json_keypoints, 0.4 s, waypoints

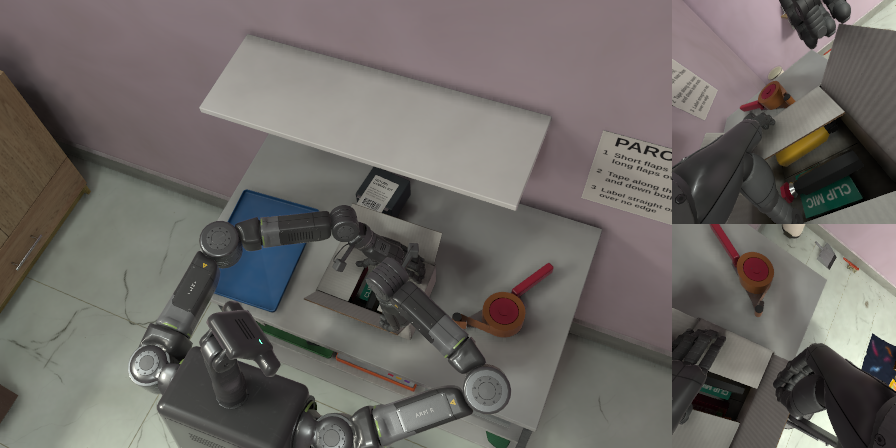R 405 -208 205, 15 55 -82, -19 -80 -57, 0, tips 14 42 122, 22 51 125, 4 50 125, -12 51 122, -28 53 110. L 537 -159 96, 1 -3 -100, -3 100 -3, 96, tips 15 36 106, 21 -130 107, 4 -132 107, -13 -131 104, -31 -124 85. Base. Camera -232 -532 1856, 42 28 -86, 37 -92 -11
{"right": {"points": [387.3, -274.3, 304.2, 406.6, -200.4, 211.1, 402.9, -216.4, 199.7], "thumb": [14.0, 41.8, 122.4], "index": [22.3, 50.8, 125.4], "middle": [3.6, 49.7, 125.0], "ring": [-12.3, 50.7, 121.8], "little": [-27.5, 53.2, 109.5]}, "left": {"points": [536.3, -155.5, 215.8, 535.3, -101.1, 94.2, 539.2, -217.0, 97.6], "thumb": [14.8, 36.4, 106.2], "index": [20.7, -130.1, 106.8], "middle": [3.9, -131.8, 107.0], "ring": [-12.7, -131.0, 104.3], "little": [-30.5, -123.6, 85.2]}, "base": [0.0, 0.0, 0.000]}

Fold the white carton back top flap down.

{"right": {"points": [304.3, -256.1, 286.0, 333.4, -180.0, 197.3, 327.9, -194.9, 185.1], "thumb": [14.7, 42.6, 122.6], "index": [21.8, 49.6, 125.0], "middle": [3.7, 49.1, 124.8], "little": [-27.0, 53.4, 109.4]}, "left": {"points": [536.5, -156.5, 210.4, 534.9, -100.0, 89.7, 538.7, -215.9, 91.1], "thumb": [14.3, 34.6, 108.0], "index": [20.9, -129.6, 107.2], "middle": [3.8, -127.4, 110.0], "ring": [-12.7, -131.2, 104.2], "little": [-31.1, -124.9, 83.3]}}
